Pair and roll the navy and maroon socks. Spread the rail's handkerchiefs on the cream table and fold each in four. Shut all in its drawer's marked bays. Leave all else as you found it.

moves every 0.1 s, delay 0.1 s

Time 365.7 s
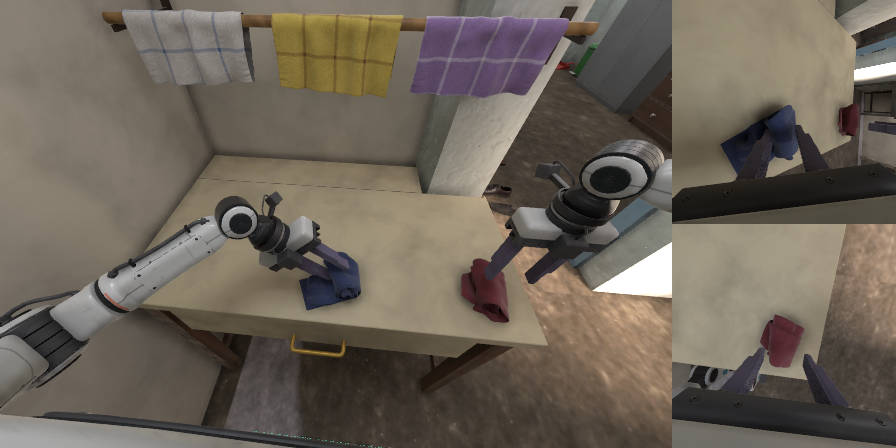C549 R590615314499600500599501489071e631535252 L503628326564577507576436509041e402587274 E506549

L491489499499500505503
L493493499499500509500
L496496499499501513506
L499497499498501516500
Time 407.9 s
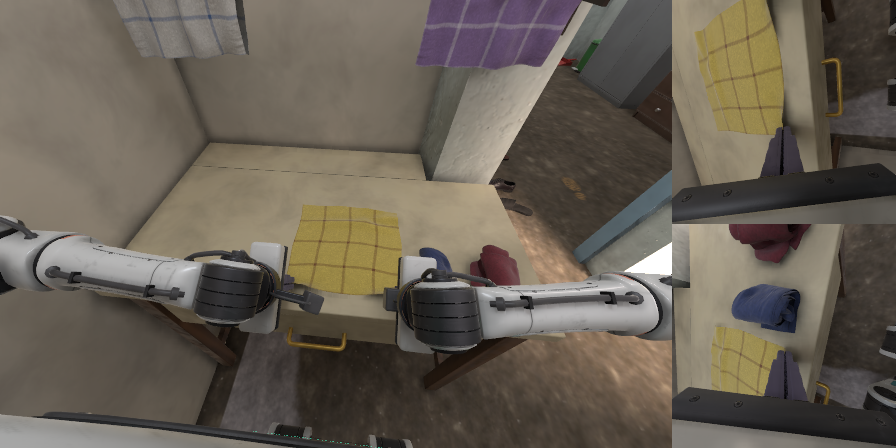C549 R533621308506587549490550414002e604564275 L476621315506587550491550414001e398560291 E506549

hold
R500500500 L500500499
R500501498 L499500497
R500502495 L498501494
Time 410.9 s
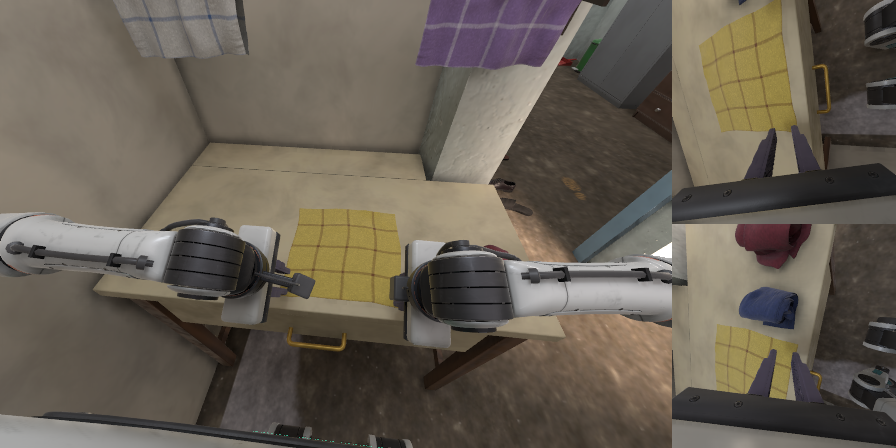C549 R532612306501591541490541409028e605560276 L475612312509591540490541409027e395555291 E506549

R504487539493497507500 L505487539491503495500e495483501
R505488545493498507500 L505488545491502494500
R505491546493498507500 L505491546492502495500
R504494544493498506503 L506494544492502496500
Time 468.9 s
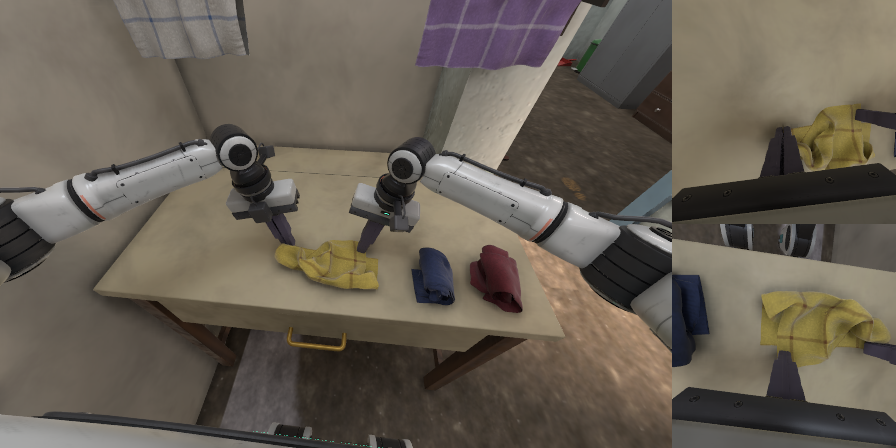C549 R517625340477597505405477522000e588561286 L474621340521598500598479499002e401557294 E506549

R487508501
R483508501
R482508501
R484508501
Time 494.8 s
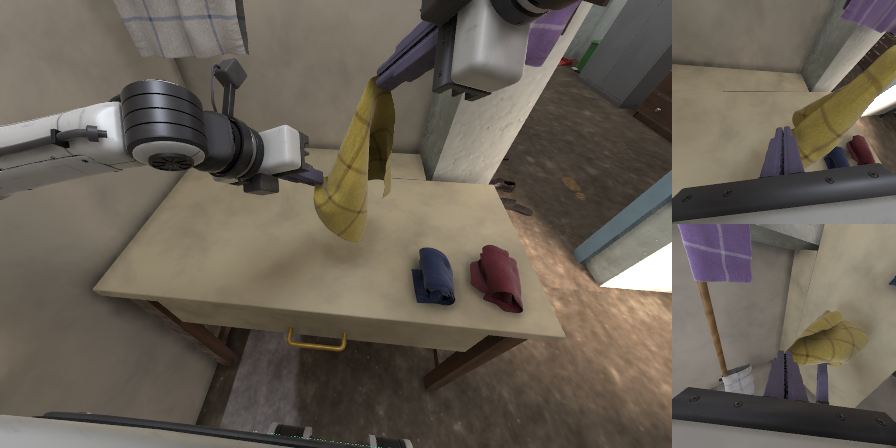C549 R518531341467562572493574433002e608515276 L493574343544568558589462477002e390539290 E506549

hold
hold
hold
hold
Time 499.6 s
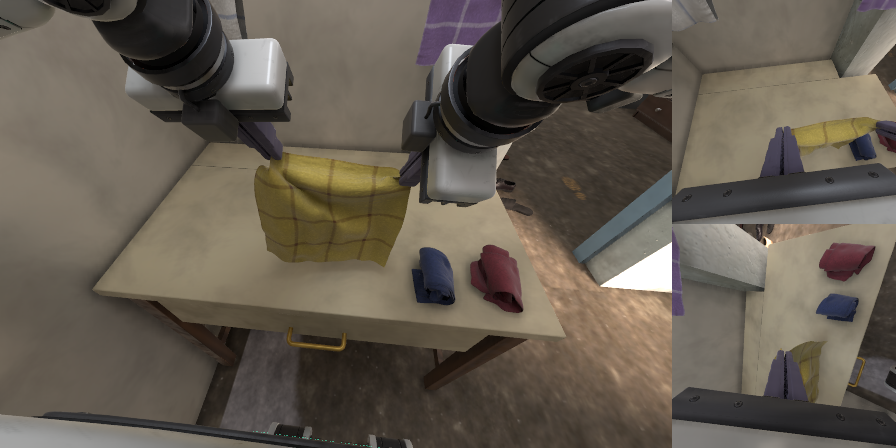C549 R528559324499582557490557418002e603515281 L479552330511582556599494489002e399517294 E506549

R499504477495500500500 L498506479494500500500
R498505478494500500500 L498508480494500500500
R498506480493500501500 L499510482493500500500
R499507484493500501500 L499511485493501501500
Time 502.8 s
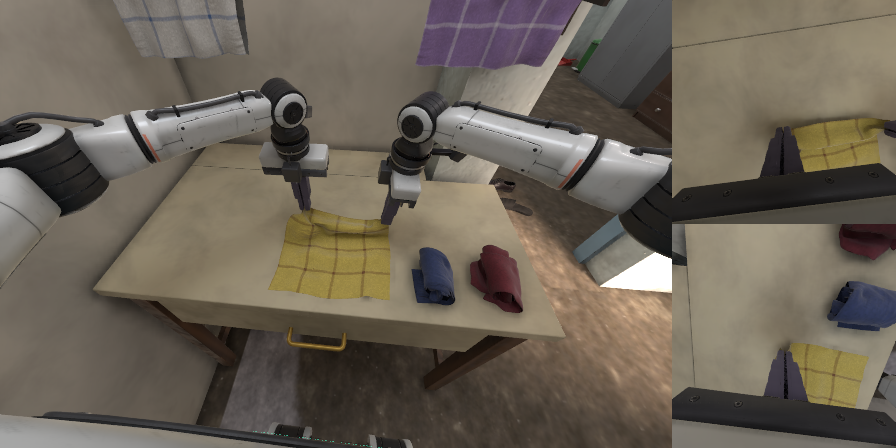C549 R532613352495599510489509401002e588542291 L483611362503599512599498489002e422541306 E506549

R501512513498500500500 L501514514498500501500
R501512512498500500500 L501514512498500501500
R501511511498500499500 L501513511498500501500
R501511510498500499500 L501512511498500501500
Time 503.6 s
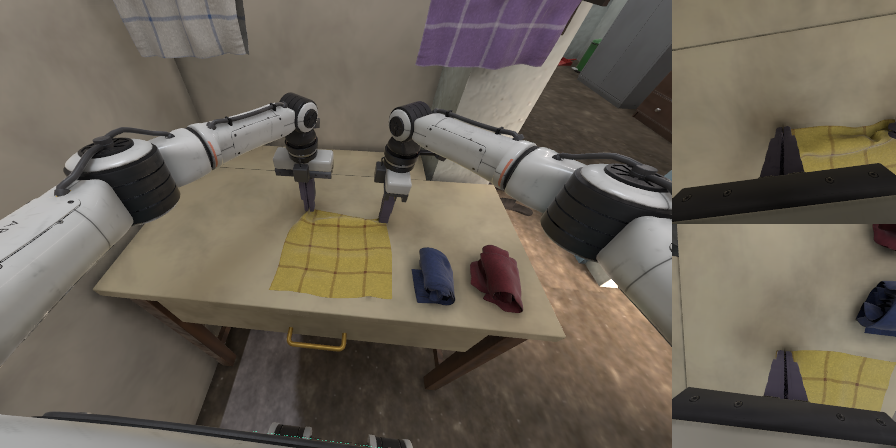C549 R533623361496600501489501401002e572546294 L484622372501600504599500489002e441546308 E506549

R500502501500501500500
hold
R500500500500500500500
hold
hold
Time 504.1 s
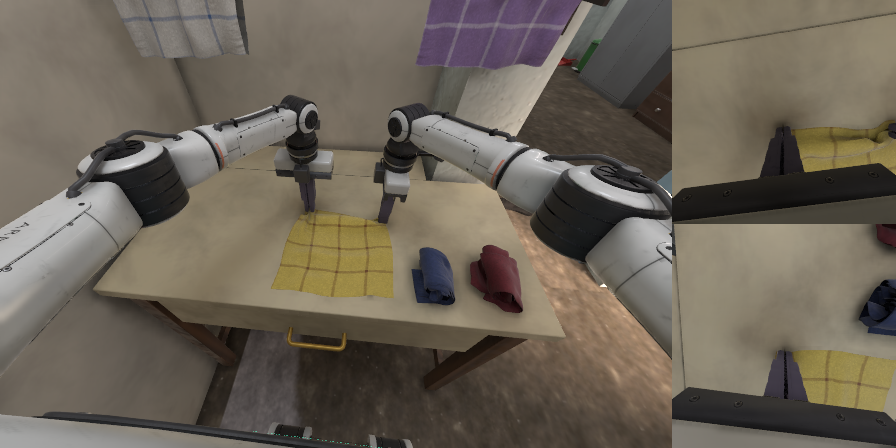C549 R533623362496600501489500401002e569547295 L484624373501600503599499489002e444547308 E506549

R501502500500500499500 L500502501499500501500
R501504500499500497500 L500504501498500501500
R501505500499500497500 L500504500498500501500
R501504501500500498508 L499503500498500500510
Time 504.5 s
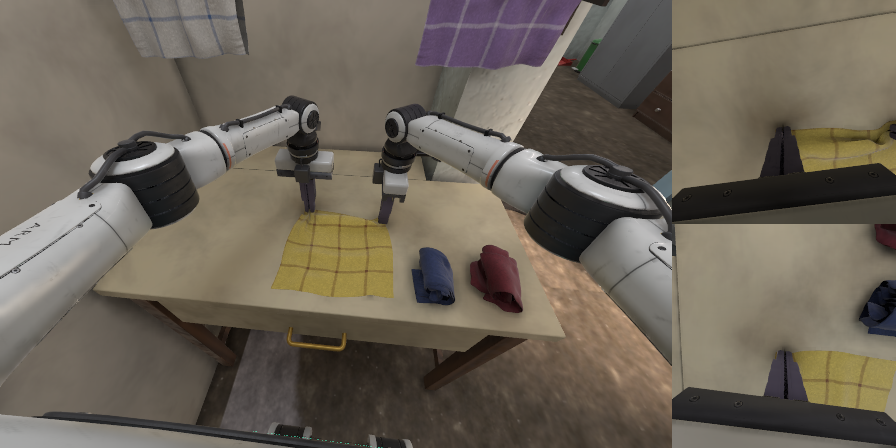C549 R533624362499600500489500401002e567547295 L484625373500600501599500489002e447547307 E506549

L498502501499500500508
R501503502500500499516 L498502502500500501517
R501502503 L497502502500500501500
R501502503500500500525 L497501502500500500517
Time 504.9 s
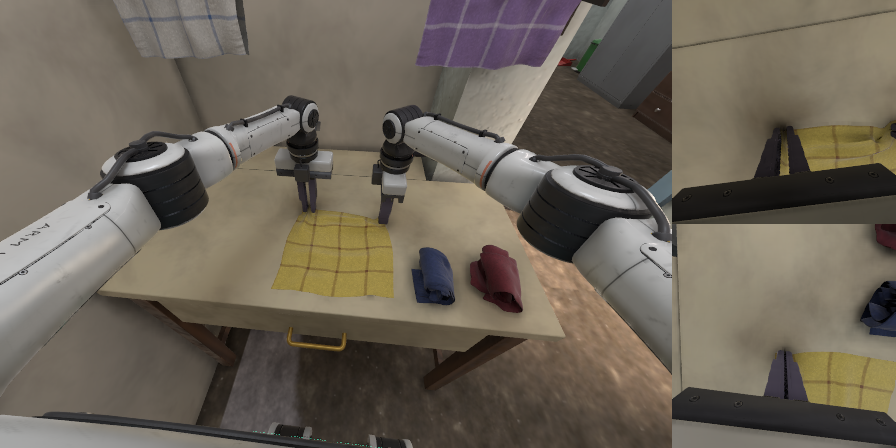C549 R533625363500600500489500401008e565547295 L484625374500600500599500489012e450547307 E506549

R501501504 L495501502
R501501505500500500508 L495501502500500500510
R502501506 L494501503
R502501507500500499509 L494501503500500500509
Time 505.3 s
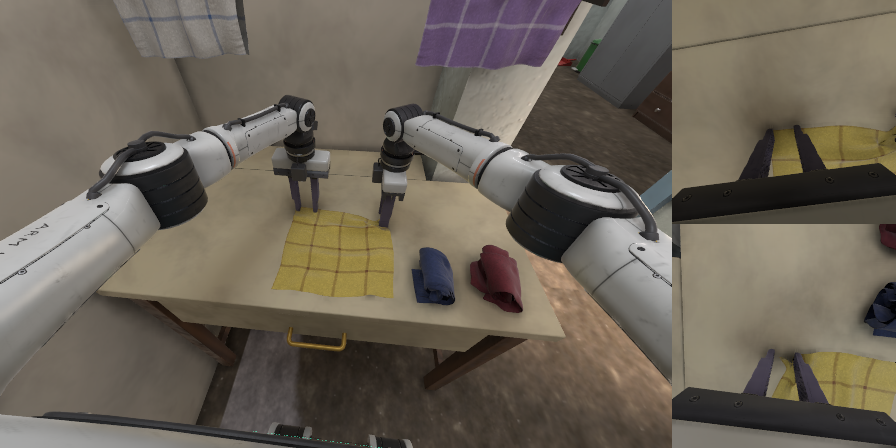C549 R534625364500600500489500401035e562547295 L482625374500600500599500489036e450547307 E506549

R502501508 L493501502
R502501507 L493501502
hold
L499501501
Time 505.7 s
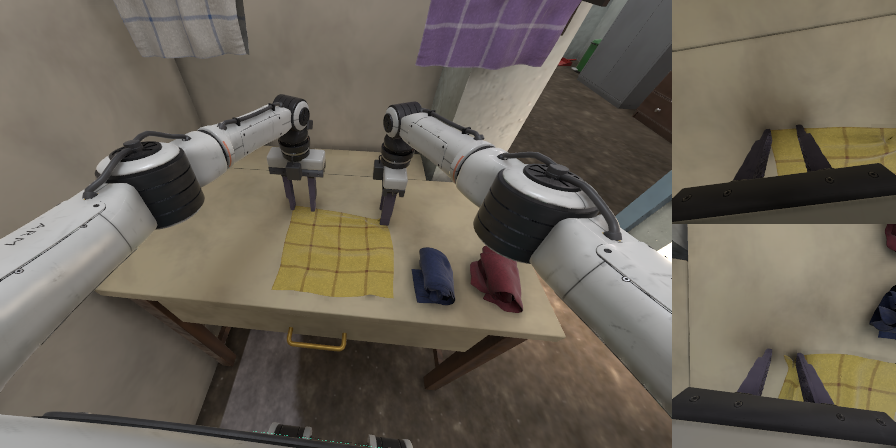C549 R535625367500600499489500401044e552546295 L479625375500600500599500489045e449547307 E506549

hold
hold
R500498501 L500497500500501500500
R500494501500499500500 L499494500500502500500
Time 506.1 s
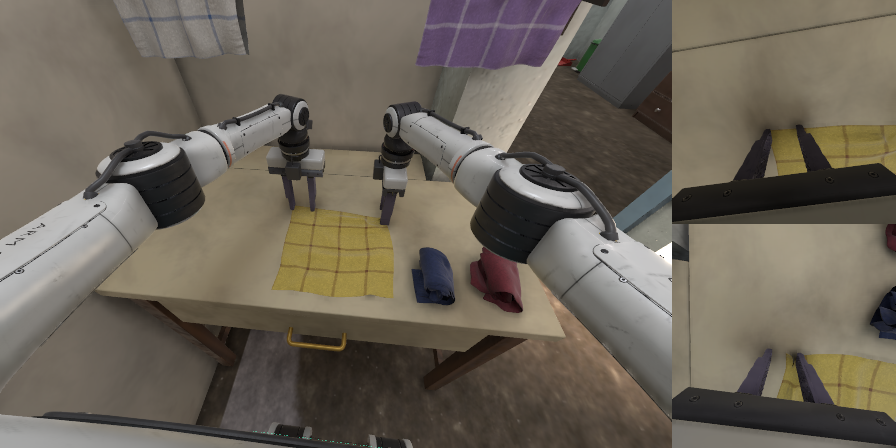C549 R535625367500600500489500401044e551546295 L479625375500600500599500489045e449547307 E506549

R499491501 L499491500500503500500
R499490500 L499491499500503500500
R499492500 L500492498500505500500
R500494500501500501503 L500495498500508500500
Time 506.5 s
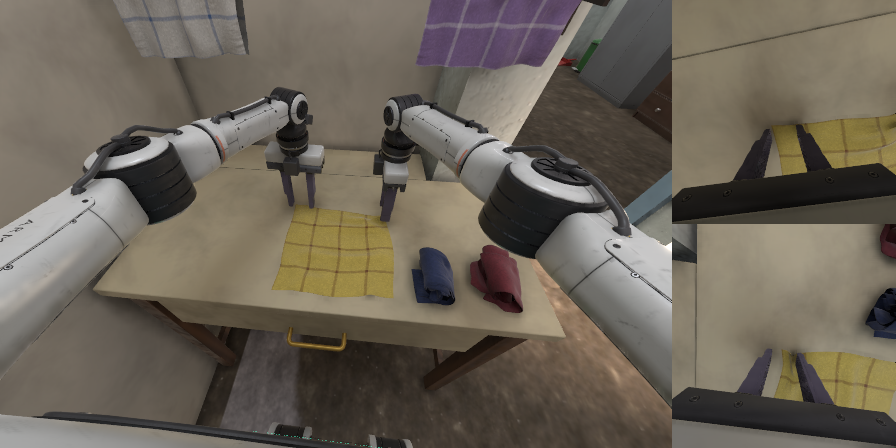C549 R534621367500600500490500401044e553545295 L478621375500600500599500484045e446546308 E506549

R500496500 L500496497500512500500
R501497499 L499496497500514500500
R499497497 L499497496500516500500
R499496496 L498497495500517500500
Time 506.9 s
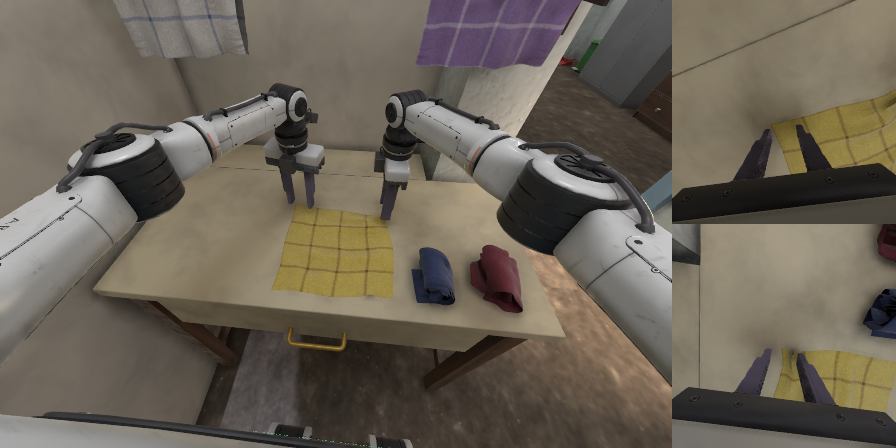C549 R534619367500600501490501401047e558544295 L478619374500600500594500466045e443545308 E506549

R499497496 L499497493499517500500e489495500
R499497495 L499497493499517500500
R498497494 L499497492500518500500
R499497493e511496501 L498497491500518500500
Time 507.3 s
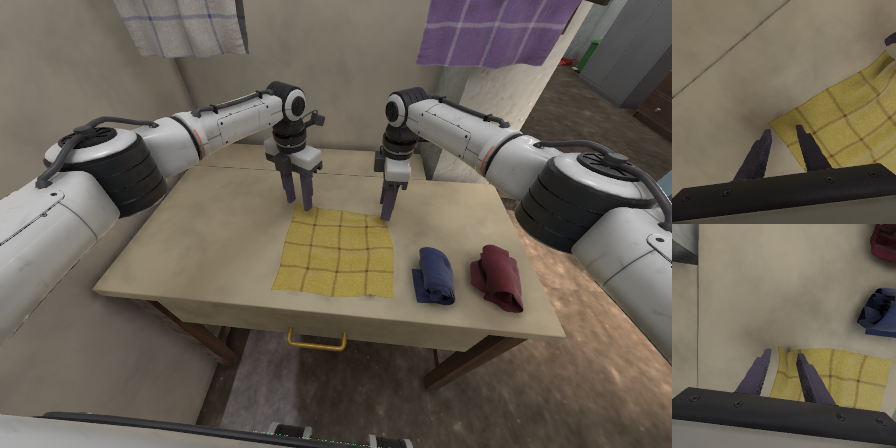C549 R534618365500600501490501401047e563544296 L478618371500600500581500442045e438544308 E506549

R498498491 L498497490500518500500
R498498490 L498498489500518500500
R498498489 L499499488499519500500
R497498488 L498498487499519500500
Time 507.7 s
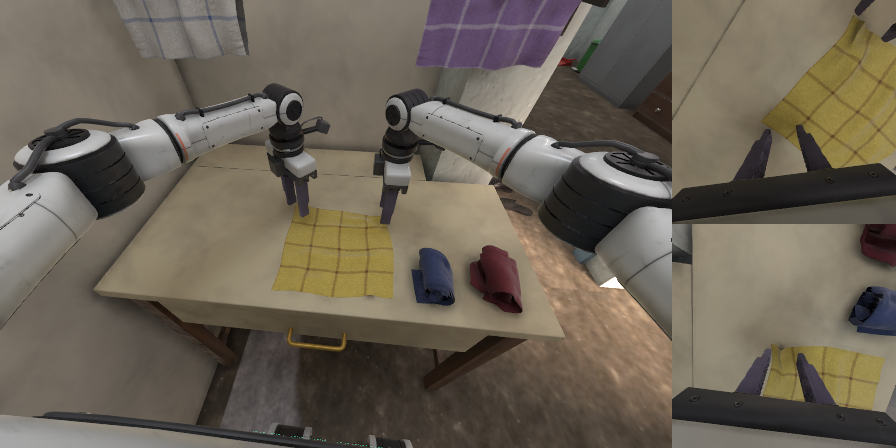C549 R533617361500600501490501401047e569543295 L477617366500600501562501421045e431544308 E506549

R498498488 L498498486500518500500
R498499487 L498498486500517500500
R497499486499500500500 L498499486499517500500
R497499486 L498499486499517500500
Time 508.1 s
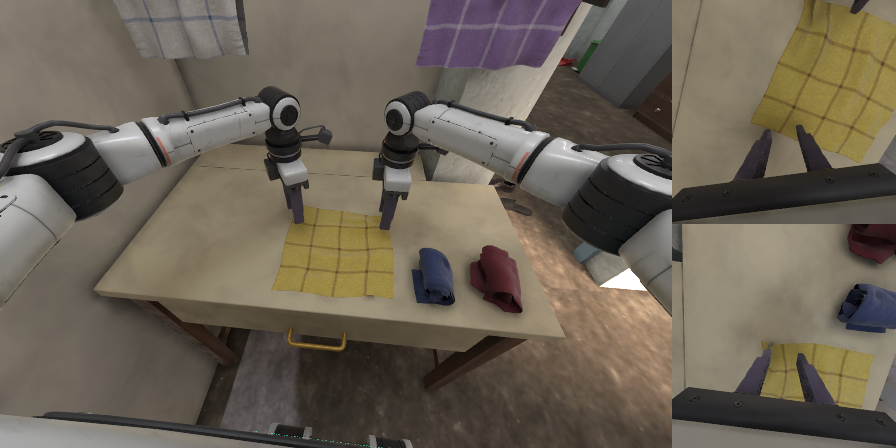C549 R532616355500600501489501401047e575543294 L476616360499600500538501407045e425544307 E506549

R498499486 L499499485500516500500
R498500486 L499499485500515500500
R498500486e510497498 L498500486499514500500
R498500486 L498500486499514500500e490498497
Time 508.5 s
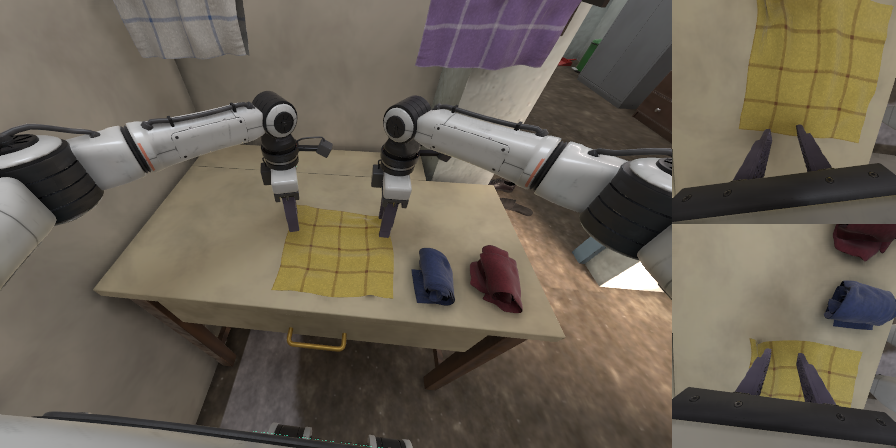C549 R531616349500600500489500401047e580544293 L475616354499600500514500401045e419544305 E506549

R498499487 L498499486500513500500e491496498
R498499488 L499499487500511500503
R498500489 L499500489500510500500
R498500491 L499501490499509500500
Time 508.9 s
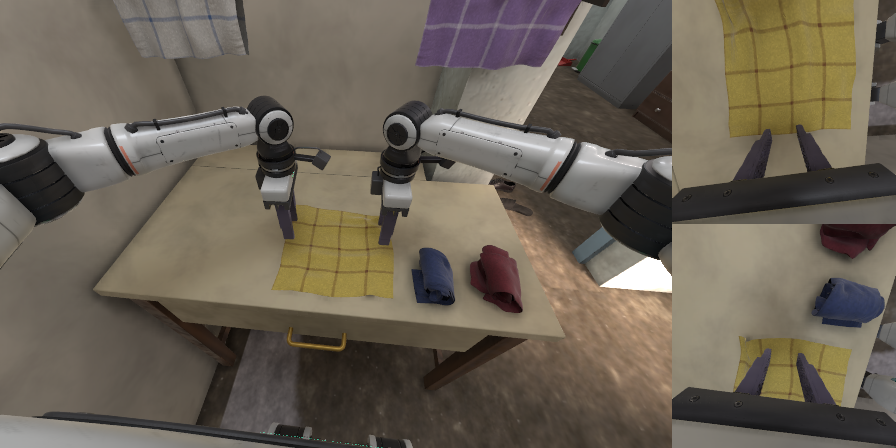C549 R530616343500600500489500401047e584543292 L475615348499600500495500400045e415543304 E506549

R499500495 L499501494499505500500
L500500498
hold
hold
hold
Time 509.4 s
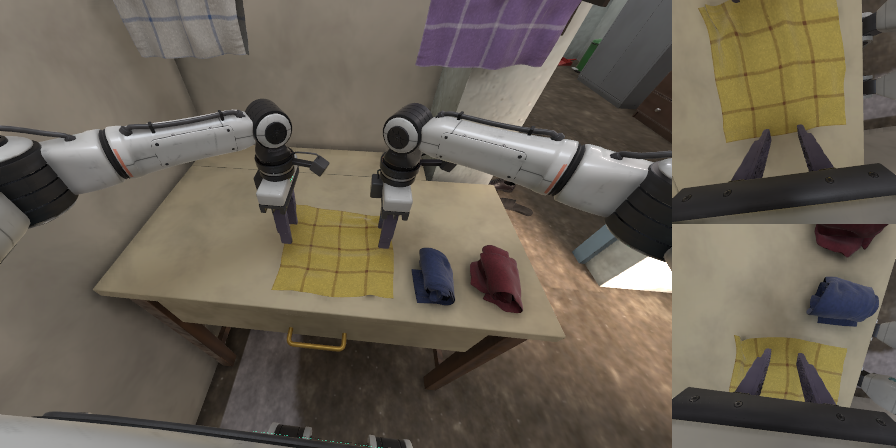C549 R530616342500600500489500401047e586543292 L474616346499600500489500401048e413543303 E506549

hold
R501505499 L500504500
R503509498 L500509500
R505512498 L500512499
R505512499 L500512499501500499500
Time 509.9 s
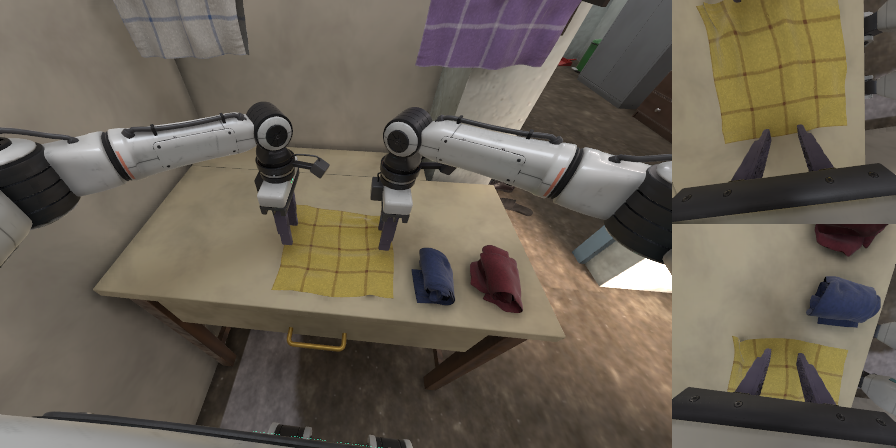C549 R530618341500600500490500401047e586544291 L474617346499600500489500401048e413544303 E506549

R504512499500501500500 L500512499
R503510499 L499511499
R502509499 L500509500
R501507500 L500507500
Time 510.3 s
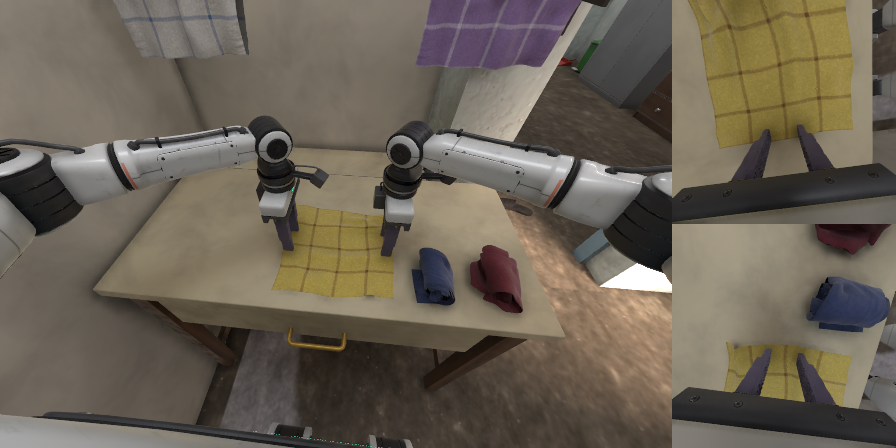C549 R532623341500600500489500401047e587546290 L474623345500600500489501401048e413547303 E506549

R500505500 L500505500
R500504500 L500504500
R500503500 L500503500
R500503500 L500503500500500500497
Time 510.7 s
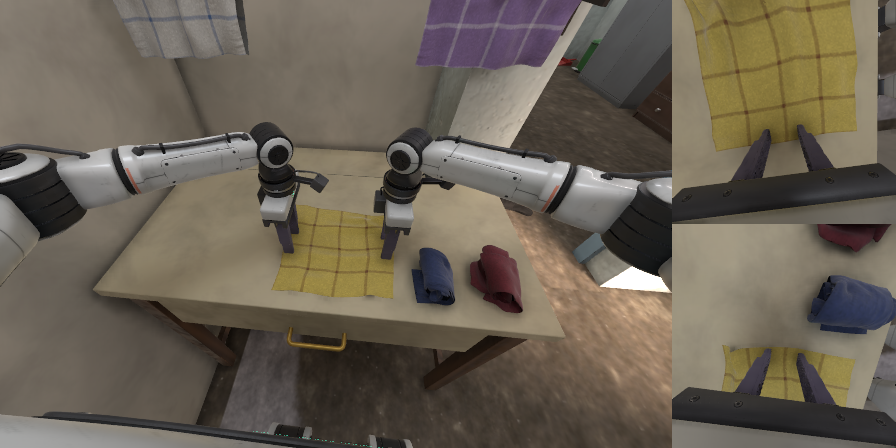C549 R532625341500600500489500401047e587548290 L474625345500600501489501401048e413548303 E506549

L500503500500500500496
R500504500 L500504500500500500509
hold
hold
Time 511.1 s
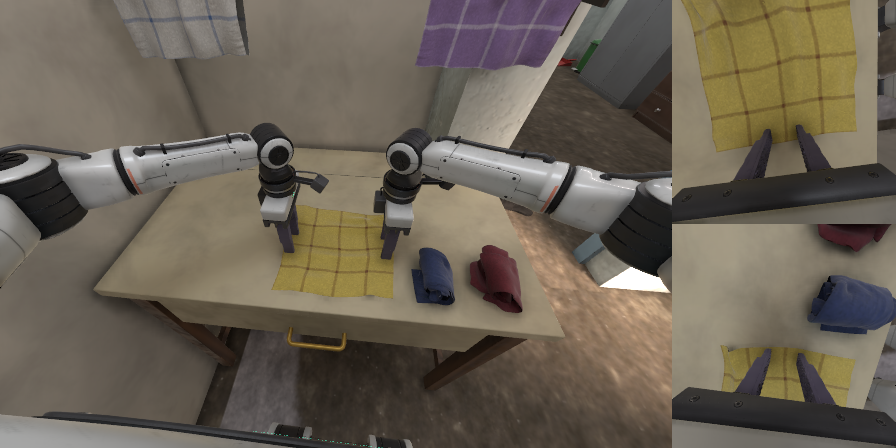C549 R532625341500600500489500401047e587548291 L474625346500600500489500401045e413548303 E506549

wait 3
R500504500500500500490 L500504500500500500490
R500504500500500500490 L500504500500500500490
R500504500500500500490 L500504500500500500490
hold
hold
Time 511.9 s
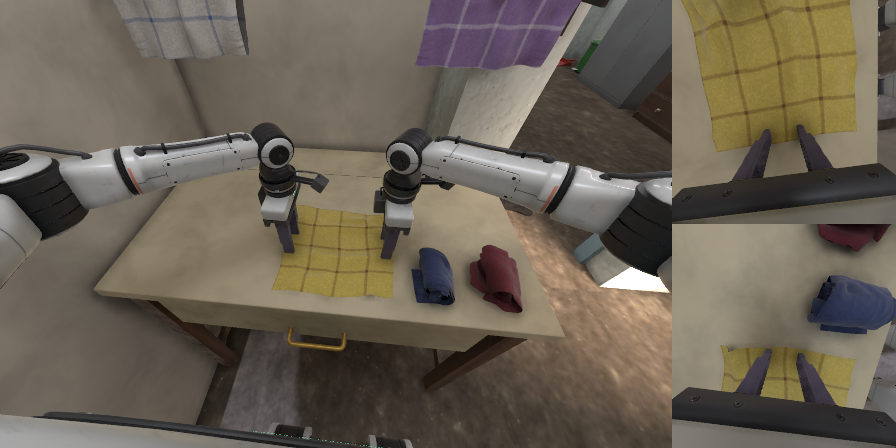C549 R532625341500600500489500401038e587548291 L474625346500600500488500401047e413548303 E506549

hold
R500504500500500500490 L500504500500499500490
R500504500500500500490 L500504500500499500490
L500504500500500500490
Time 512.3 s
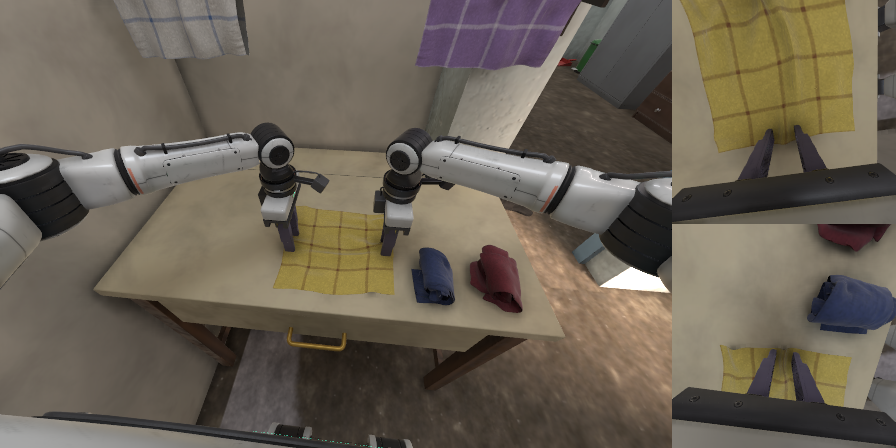C549 R532625341500600500488500401028e587548291 L475625346500600500489500401037e413548303 E506549

hold
L499504500500500500490
hold
R500504500500500500490 L499504501500500500492
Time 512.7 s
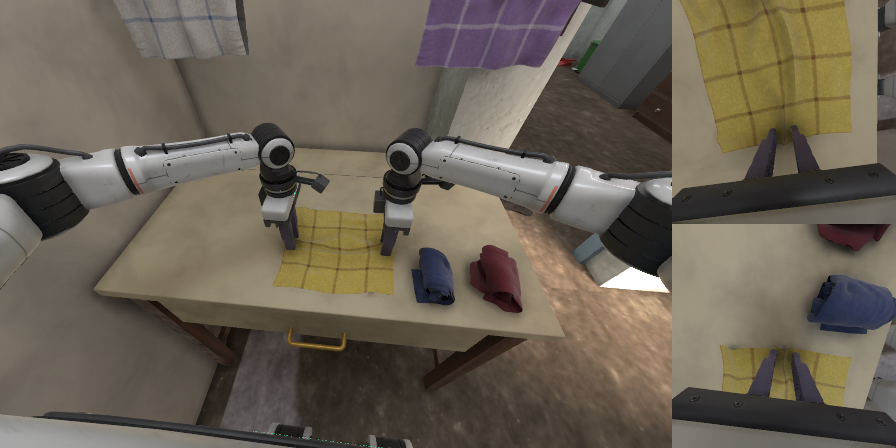C549 R532625341500600500488500401028e587548291 L475625345500600500489500401027e413548303 E506549

R500504500500500500490
R501504500500500500490
hold
R501504501500500500503
